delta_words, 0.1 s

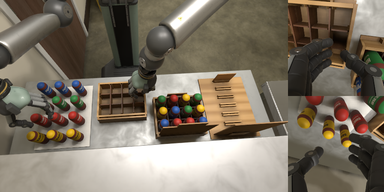R -356 556 154, 20 96 -21, 75 -1 66, 48, tips 0 -33 145, 23 32 146, 0 32 146, -23 32 146. L -10 642 294, -16 99 -3, 98 16 7, 14, tips 0 17 144, 23 -15 146, 0 -15 147, -23 -15 147. Base. Camera 769, 1 92 39, 100 -1 0

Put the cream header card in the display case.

R right 0 tipaway 0 open 1t500500500i500500501m500500501r500500501 L right 39 up 29 near 18 ccw 5 open 1t500500500i500499500m500500500r500500500 B500500500
